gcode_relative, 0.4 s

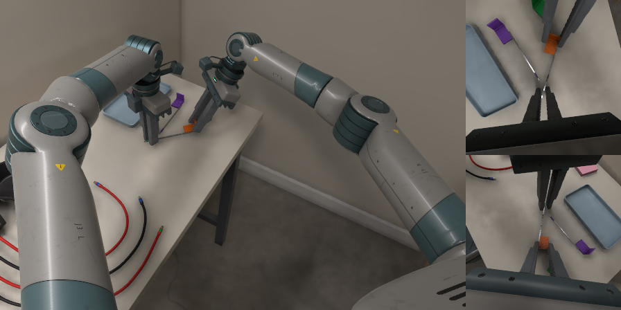R 800 -23 19, -1 45 -89, 100 6 2, 24. L 781 105 13, -2 0 -100, -89 -45 1, 13. Camera 95 177 757, 59 -27 -76, -31 -95 10

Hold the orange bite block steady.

T1 G91 G1 X2.5 Y0.3 Z0.1 A0.0 B0.0 C0.0 S0.0
T2 G91 G1 X-4.7 Y0.5 Z0.0 A0.3 B0.0 C-15.8 S0.0
